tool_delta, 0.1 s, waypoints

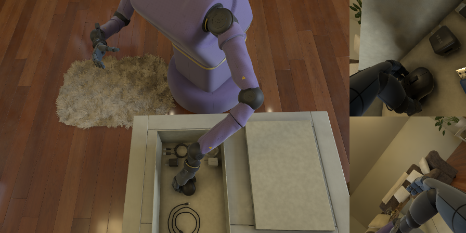R -372 877 755, 84 -13 -53, -54 -8 -84, 83, tips 17 -11 104, 26 92 107, 7 92 107. L -64 1173 268, 23 92 -31, 87 -5 49, 58, tips 17 -4 106, 26 -78 107, 7 -78 107. Camera 1649, -9 89 46, 100 10 0

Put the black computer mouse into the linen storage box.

R500500500500500499500 L492501482500500500510t500506500i500494500m500494500
